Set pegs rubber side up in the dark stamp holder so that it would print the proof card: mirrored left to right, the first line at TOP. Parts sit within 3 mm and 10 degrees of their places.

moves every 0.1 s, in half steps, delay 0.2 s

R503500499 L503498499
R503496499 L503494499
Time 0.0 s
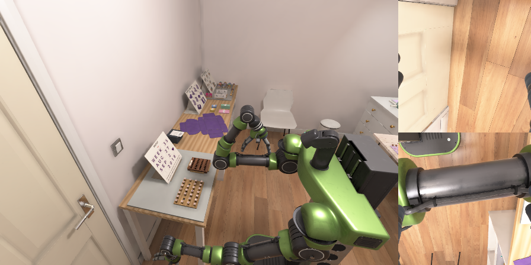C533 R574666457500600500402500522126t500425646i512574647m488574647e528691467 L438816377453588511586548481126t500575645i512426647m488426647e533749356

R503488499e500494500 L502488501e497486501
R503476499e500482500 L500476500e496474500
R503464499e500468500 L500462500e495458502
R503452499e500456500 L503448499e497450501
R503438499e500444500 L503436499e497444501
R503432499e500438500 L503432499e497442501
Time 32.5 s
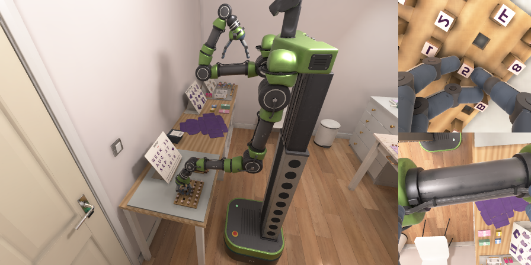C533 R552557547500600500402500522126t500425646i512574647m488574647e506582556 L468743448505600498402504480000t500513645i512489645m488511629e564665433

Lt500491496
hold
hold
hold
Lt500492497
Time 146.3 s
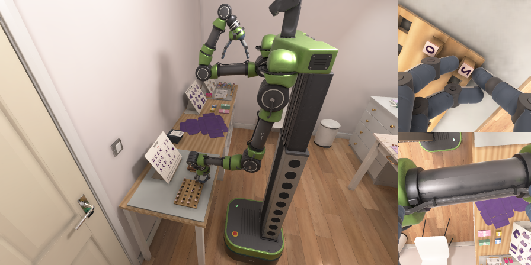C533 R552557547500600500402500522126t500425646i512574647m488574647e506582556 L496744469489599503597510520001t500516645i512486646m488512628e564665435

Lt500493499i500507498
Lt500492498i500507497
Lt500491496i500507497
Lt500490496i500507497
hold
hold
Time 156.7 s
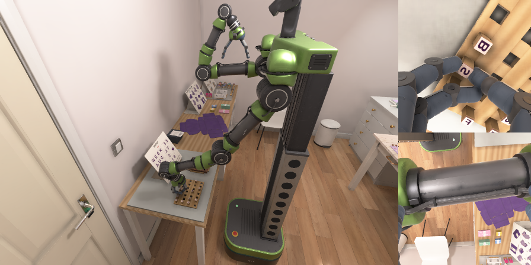C533 R552557547500600500402500522126t500425646i512574647m488574647e506582556 L459743448495600501598505520000t500512645i512489646m488510629e524651436

L504462500501500512500
L509456500503500515500
L511454501504500518500
L521462516505500516500
L530470538503500515500
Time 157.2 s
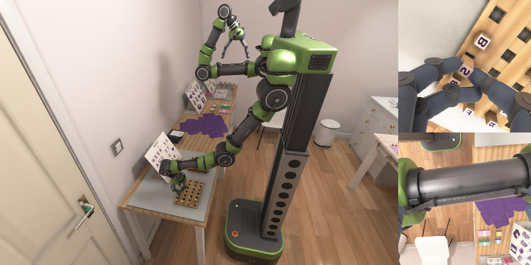C533 R552557547500600500402500522126t500425646i512574647m488574647e506582556 L459738448489599502597510520000t500512645i512489646m488510629e533656435

L547478574504498509500
L559484606504498505500
L569488630505498496500
L573492640501498489500
L574494643499496484500
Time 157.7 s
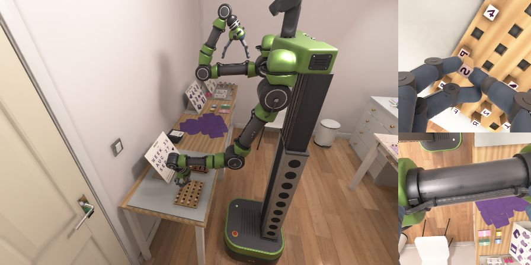C533 R552557547500600500402500522126t500425646i512574647m488574647e506582556 L466732459482598504596517521000t500512645i512489646m488510629e544660437

L575498644498496483500
L574498646495496484500
L574498646494496486500
L576500647
L579502646499496493500
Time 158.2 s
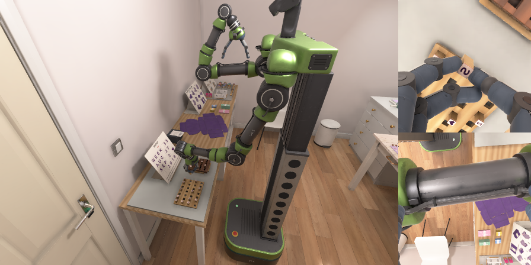C533 R552557547500600500402500522126t500425646i512574647m488574647e506582556 L480732488491600502597508523000t500512645i512489646m488510629e545659446

L580506644
L578508639
L565508616503498499500
L551506588
L531504553
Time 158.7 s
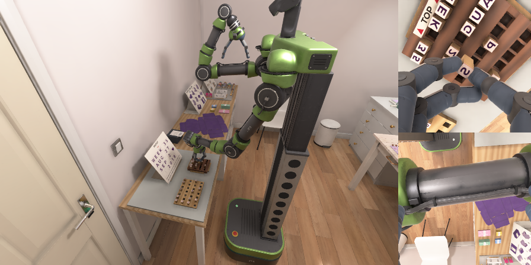C533 R552557547500600500402500522126t500425646i512574647m488574647e506582556 L495733516495600500597505525000t500512645i512489646m488510629e544657457

hold
hold
hold
hold
hold
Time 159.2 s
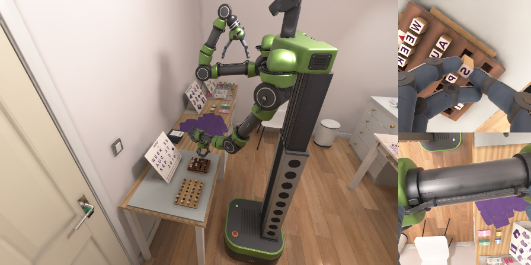C533 R552557547500600500402500522126t500425646i512574647m488574647e506582556 L500734526495600501596505526000t500512645i512489646m488510629e544656461

L501506498
L502514496502500501500
L502520496
L502522496
L504520497
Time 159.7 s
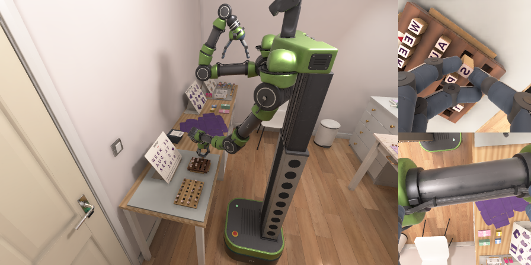C533 R552557547500600500402500522126t500425646i512574647m488574647e506582556 L500736525495600502596505526000t500512645i512489646m488510629e544656461

L503516499
L503514499
L501512498
L501512498
L501512498
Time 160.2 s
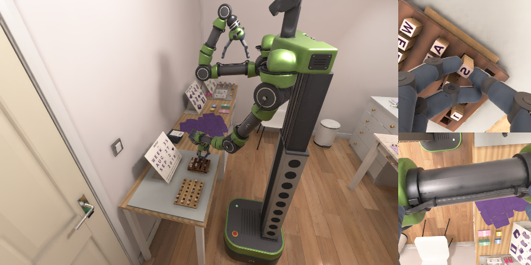C533 R552557547500600500402500522126t500425646i512574647m488574647e506582556 L500739526495600502596505526000t500512645i512489646m488510629e544655461

hold
hold
hold
hold
Lt500505500i500497500
Lt500504499
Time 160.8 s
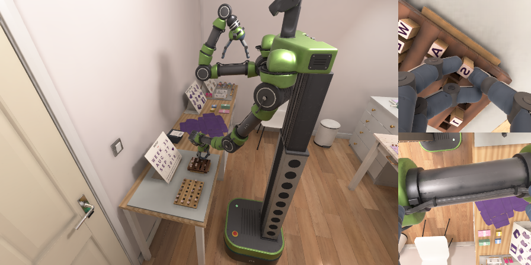C533 R552557547500600500402500522126t500425646i512574647m488574647e506582556 L500741526494600502596505526000t500512645i512489645m488510629e543655462

Li500497499
Lt500501500i500497500
Lt500500501i500499501
hold
hold
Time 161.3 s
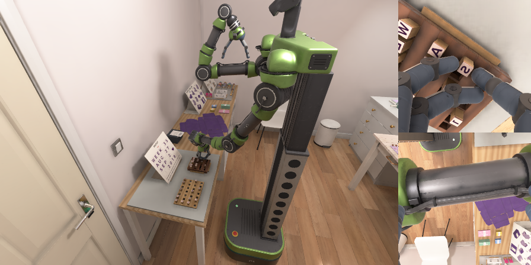C533 R552557547500600500402500522126t500425646i512574647m488574647e506582556 L500741526494600502596505526001t500516645i512485646m488512628e543655462

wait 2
L501490498
L501482498
L501472498
L500468496
L491470482
L477476463500502500500
L455482431
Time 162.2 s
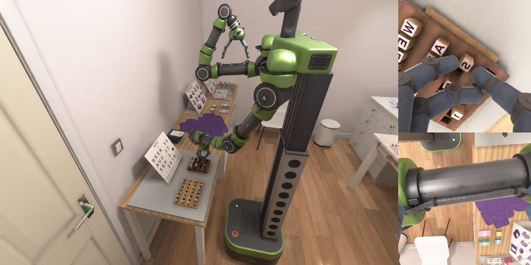C533 R552557547500600500402500522126t500425646i512574647m488574647e506582556 L499736525494600502596505526001t500516645i512485646m488512628e544656460

L436488403498504499500
L421492384498504499500
L415496374498506499500
L414500373
L414508371497504501500
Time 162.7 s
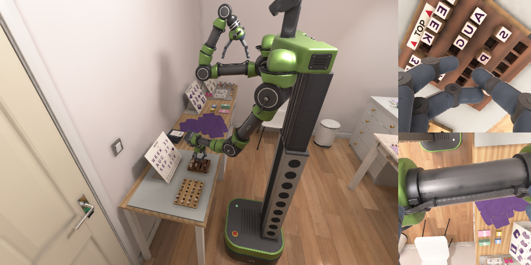C533 R552557547500600500402500522126t500425646i512574647m488574647e506582556 L489734510495600502597504524001t500516645i512485646m488512628e542657453

L414514371497504501500
L417520375
L432522394499504502500
L447518420
L469512452
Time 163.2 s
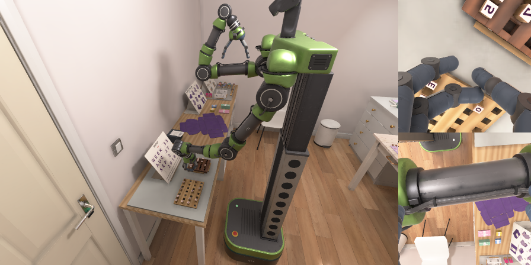C533 R552557547500600500402500522126t500425646i512574647m488574647e506582556 L472737485495600502598504521001t500516645i512485646m488512628e533655447

L485504476
hold
L502498496498500499500
hold
hold
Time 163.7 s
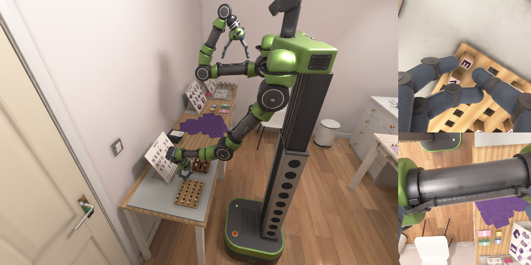C533 R552557547500600500402500522126t500425646i512574647m488574647e506582556 L467739477495600502598505520001t500516645i512485646m488512628e530653446

hold
L502510501
L502520501
L502526501
L503524499
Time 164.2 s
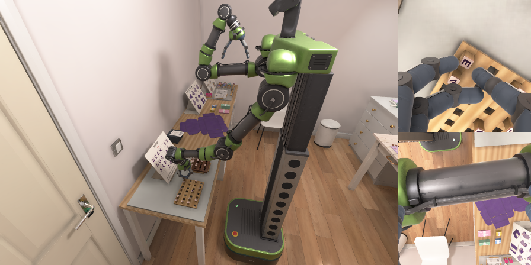C533 R552557547500600500402500522126t500425646i512574647m488574647e506582556 L467740477495600501598504520001t500516645i512485646m488512628e529653446

hold
hold
hold
hold
Lt500495500i500505500
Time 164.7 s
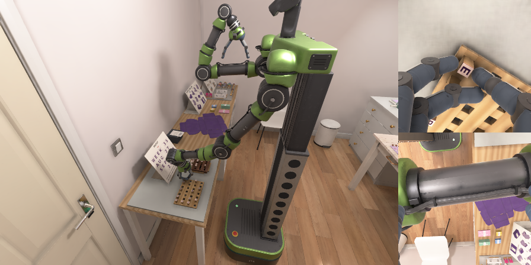C533 R552557547500600500402500522126t500425646i512574647m488574647e506582556 L467743477495600501598504520001t500516645i512485646m488512628e527652447

Lt500492498i500507497
Lt500492498i500507498
Lt500491497i500507497
Lt500490496i500507497
hold
hold
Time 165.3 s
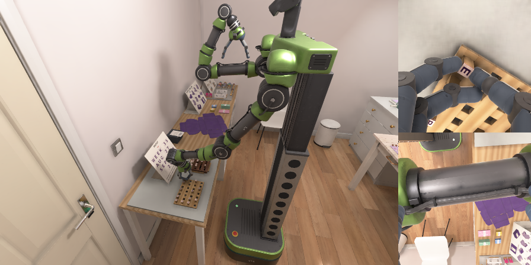C533 R552557547500600500402500522126t500425646i512574647m488574647e506582556 L467743477495600501598504520000t500512645i512489645m488510629e527652447

hold
hold
L502492501
L502484501
L503472499
L503462499
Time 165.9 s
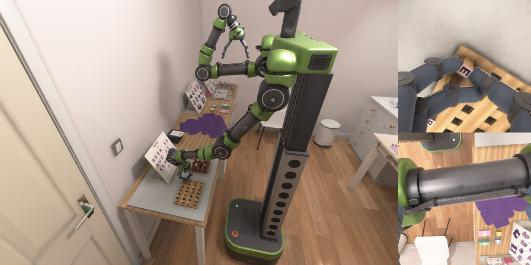C533 R552557547500600500402500522126t500425646i512574647m488574647e506582556 L467743477495600501598504520000t500512645i512489645m488510629e528652447

L501456498
L504454502
L513462514
L526470532
L547478561500498500500
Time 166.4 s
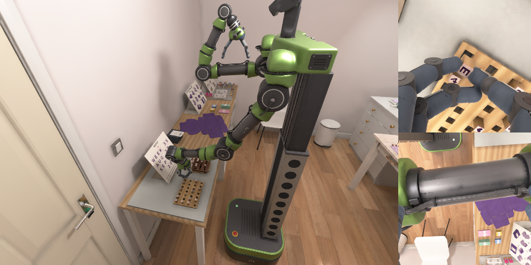C533 R552557547500600500402500522126t500425646i512574647m488574647e506582556 L467736477495600501598505520000t500512645i512489645m488510629e531654446

L565482587500496500500
L581488604500496500500
L585492613500496500500
L589498615500496500500
L586502616500494500500
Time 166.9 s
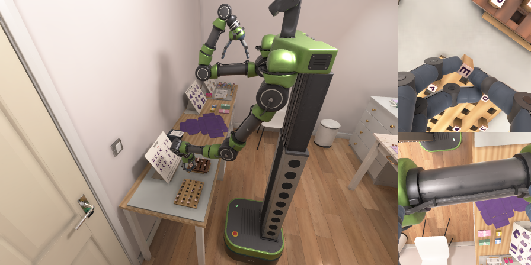C533 R552557547500600500402500522126t500425646i512574647m488574647e506582556 L477732491495600501597505522000t500512645i512489645m488510629e539657449

L589506615
L586508611501494498500
L573508593
L556506570
L534504543
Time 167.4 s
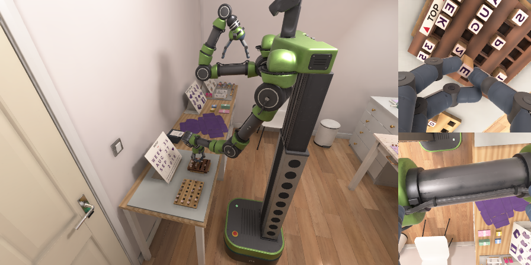C533 R552557547500600500402500522126t500425646i512574647m488574647e506582556 L493733514495600499597505525000t500512645i512489645m488510629e544657456

hold
hold
L503498499
hold
hold
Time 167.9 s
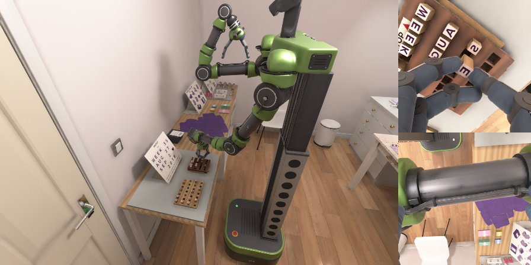C533 R552557547500600500402500522126t500425646i512574647m488574647e506582556 L498734522495600500596504526000t500512645i512489645m488510629e545656459

L501506498503498499500
L502514496505498498500
L502520496
L502522496
L501520498
L501516498
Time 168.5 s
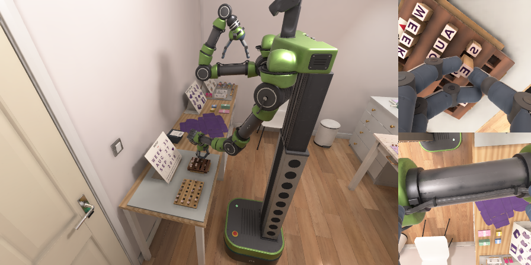C533 R552557547500600500402500522126t500425646i512574647m488574647e506582556 L499736521496600502596503527000t500512645i512489645m488510629e545656458

L501514498
L501512498
L501512498
L501512498
hold
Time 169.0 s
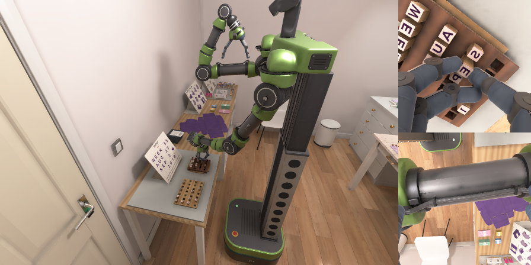C533 R552557547500600500402500522126t500425646i512574647m488574647e506582556 L498740521496600502596503527000t500512645i512489645m488510629e544656459

hold
L503500499
hold
hold
Lt500505500i500497500
Lt500504499
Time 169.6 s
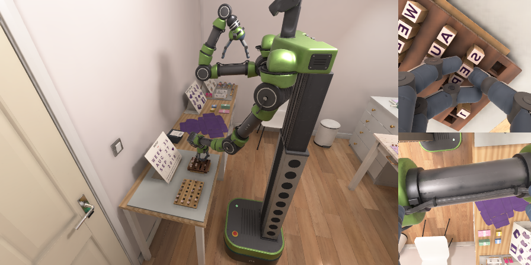C533 R552557547500600500402500522126t500425646i512574647m488574647e506582556 L498741521496600502596503527000t500512645i512489645m488510629e543656459

Li500497499
Lt500501500i500497500
Li500499501
Li500500501
Lt500499501i500501501
hold
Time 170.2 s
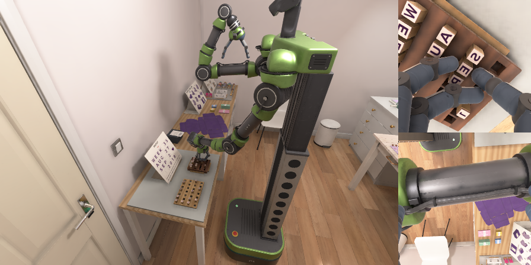C533 R552557547500600500402500522126t500425646i512574647m488574647e506582556 L498741521496600502596503527000t500516645i512485646m488512628e543656459

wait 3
L501490498
L501482498
L501472498
L503468495
L502470483500490500500
L501476464498478499500
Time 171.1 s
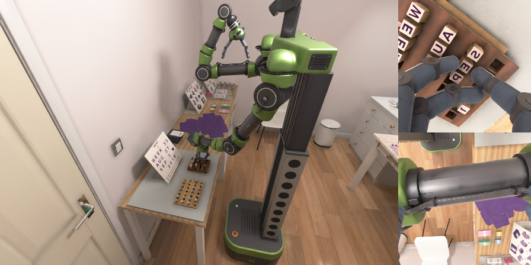C533 R552557547500600500402500522126t500425646i512574647m488574647e506582556 L498738521496600502596503527000t500516646i512486646m488512628e544656458

L496482435500458500500
L495488407500440500500
L492492387500428500500
L492494378499422502500
L492496378499420502500
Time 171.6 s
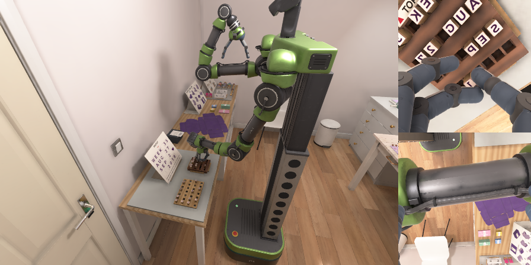C533 R552557547500600500402500522126t500425646i512574647m488574647e506582556 L498734509496600501585503553000t500516646i512486646m488512628e552661447

L492498378497420501500
L491498380497420501500
L491500380497420501500
L491504380499420502500
L491510380499418502500
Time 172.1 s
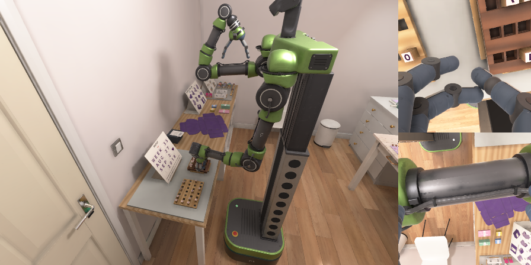C533 R552557547500600500402500522126t500425646i512574647m488574647e506582556 L496734485496600498545504589000t500516646i512486646m488512628e567665434

L491518380497418501500
L491522384497422501500
L491522402497434501500
L492520426497450501500
L497514455497470501500
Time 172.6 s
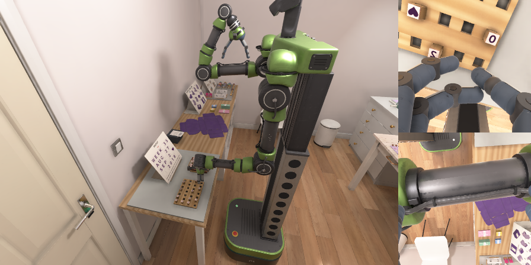C533 R552557547500600500402500522126t500425646i512574647m488574647e506582556 L494737462498600496493504600000t500516646i512486646m488512628e580665430

hold
L502502492
hold
hold
L501510498
